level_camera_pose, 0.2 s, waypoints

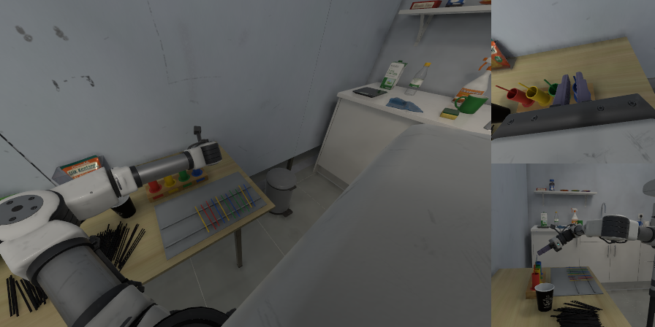R -230 417 562, -53 51 68, 79 0 61, 13. Base. Camera 570, 0 64 77, 100 0 0
R443604390447551568579500561013 B500500500

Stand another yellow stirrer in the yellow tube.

R444604386453564561579501561013
